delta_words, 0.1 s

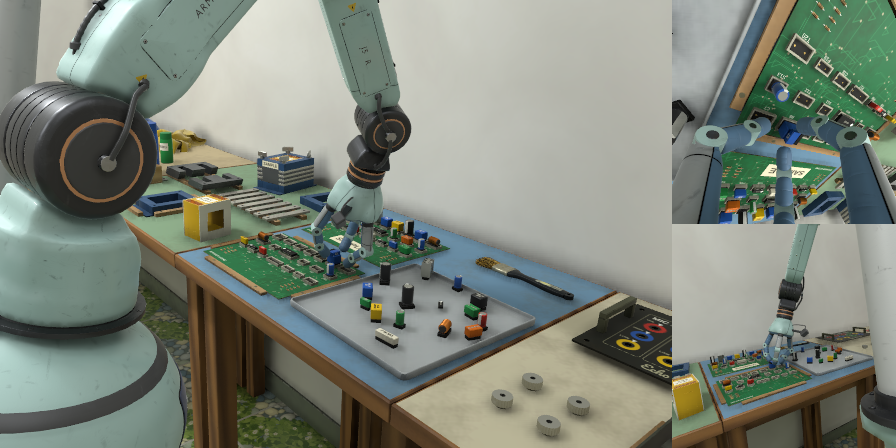R 20 376 984, -22 94 26, -61 -34 72, 32, tips 0 -25 146, 21 12 146, -21 12 146. Base. Camera 411, 1 31 95, 100 -3 0

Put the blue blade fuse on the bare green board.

R down 2 tipaway 0 open 1t500500500i500500500m500500500
